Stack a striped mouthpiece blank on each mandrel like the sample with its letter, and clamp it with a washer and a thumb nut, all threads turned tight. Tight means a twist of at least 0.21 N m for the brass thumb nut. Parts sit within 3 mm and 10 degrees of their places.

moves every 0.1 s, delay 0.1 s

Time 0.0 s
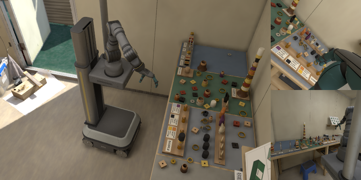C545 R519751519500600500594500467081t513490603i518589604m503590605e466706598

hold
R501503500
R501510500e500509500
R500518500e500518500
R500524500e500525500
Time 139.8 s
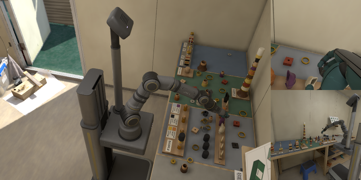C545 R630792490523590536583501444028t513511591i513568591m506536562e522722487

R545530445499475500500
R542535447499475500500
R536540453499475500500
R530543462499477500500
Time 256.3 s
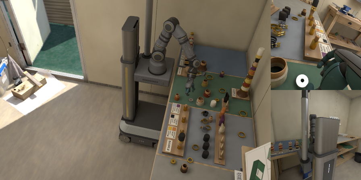C545 R598817561525594477431500428025t513513591i513565592m505537562e560717626

hold
hold
hold
R504511496
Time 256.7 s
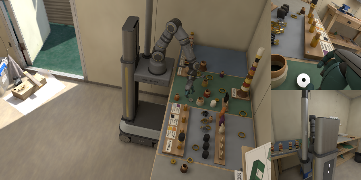C545 R598820560524594476430500429026t513513591i513565592m505537562e564718625

R508522492
R509527492
R506523494t501502500i501497500
R503515497t501505500i501495500
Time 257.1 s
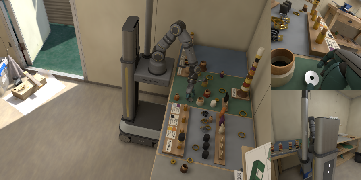C545 R600827558524594476430500429025t513513591i513565592m505537562e571721623

hold
R501502499i500495500
R500501500i500495500
Rt500501500i500495500
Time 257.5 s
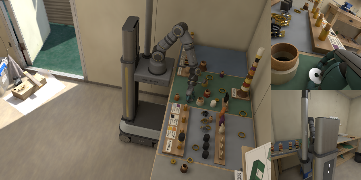C545 R601830557524594476430500429018t514518591i514559592m505537562e575723622

Rt499498499i500499499
Rt499501499i500498499m500500499
R501498500t500504499i501496498m500500497
R500487500t500505499
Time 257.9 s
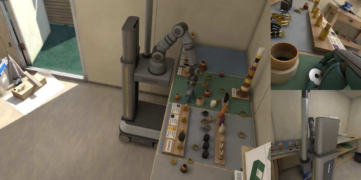C545 R601830557524594476430500428018t514517590i514557591m505537562e575723622

R500473502t500506499i501494498m500500497
R500460511501498500500m500500497
R502453524501495499500t500500501i499500502m500500503
R502460531500494499500t501502501i500498502
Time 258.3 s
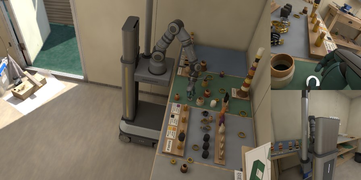C545 R601820560525594477431500428009t514523589i515552589m505537558e568719624

R502477522500496500500t501503501i500497502
Rt501504501i501496501
Rt500504500i500495500
Rt500504500i501495500
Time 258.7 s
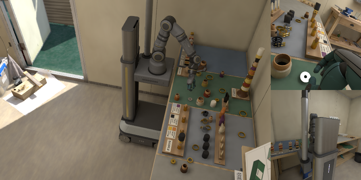C545 R602812567526594478435500424005t515526591i515549592m505537562e555715628

Ri501495500
Rt500503500i501496500
Rt500499500i499506500
R498498497500501500500t500493500i498513500
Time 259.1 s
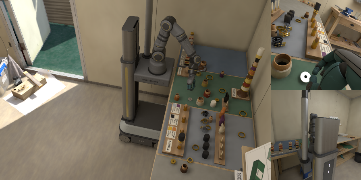C545 R602812567526594478434501424000t515530591i516544592m505537562e555715628

R495499494500502500500t499487500i498518499
R491506490500503500500t499486501i498516500
R488516487500504501500t499490501i499510500
R490522489500504501500t499494500i499505500
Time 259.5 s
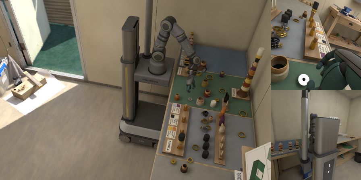C545 R599813564526594477433501426021t514517591i514563592m505537562e555715628

R494522493
R497515497
R499507499
hold
